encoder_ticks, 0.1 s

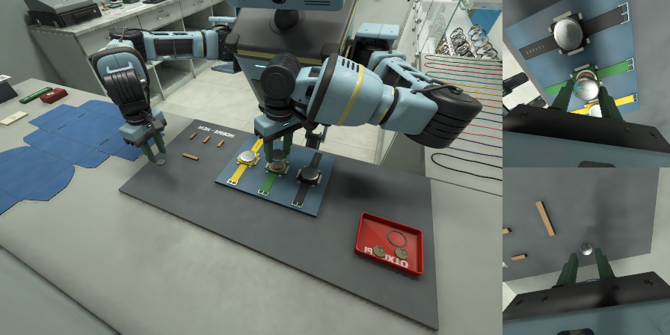R joints 135 43 -98 95 -80 90 -39, 551 -234 49, 0 1 -100, 100 0 0, 32. L joints 127 31 -79 113 -81 101 141, 442 103 79, 0 0 -100, 85 -53 0, 46. Torso joints 325. Base. Camera 869 262 493, -61 -35 -71, -45 89 -5
3588,2535,932,3125,1136,3071,1605,32,3489,2400,1152,3335,1121,3194,3658,46,325,0,0,2048

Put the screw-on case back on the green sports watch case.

3588,2535,932,3125,1136,3071,1605,32,3516,2405,1120,3335,1135,3169,3841,36,325,0,0,2048
